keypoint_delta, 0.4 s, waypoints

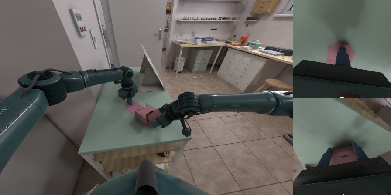R 60 394 304, -36 87 34, -70 -1 -72, 64. L -107 425 469, 0 100 1, 70 -1 71, 0. Base. Head 0 39. Camera 439, 0 63 78, 100 0 0

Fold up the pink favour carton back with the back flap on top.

R496496505481484517481484517 L500506500501500499501500499 B500500500 E500500
